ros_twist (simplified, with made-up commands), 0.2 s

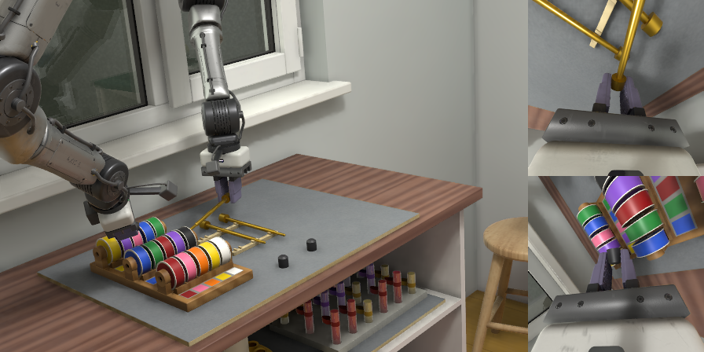R -150 -57 118, -12 61 -78, 41 -68 -60, 18. L -47 256 61, 0 0 -100, -99 14 0, 18. Camera 453 -1286 628, -25 92 -31, 97 23 -10

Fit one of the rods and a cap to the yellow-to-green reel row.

right_twist: {linear: {x: -0.145, y: -0.065, z: -0.015}, angular: {x: 0.31, y: -0.56, z: 0.31}}
right_gripper: {position: 0.009}
left_twist: {linear: {x: 0.033, y: 0.055, z: -0.001}, angular: {x: 0.01, y: 0.00, z: -0.56}}
left_gripper: {position: 0.009}
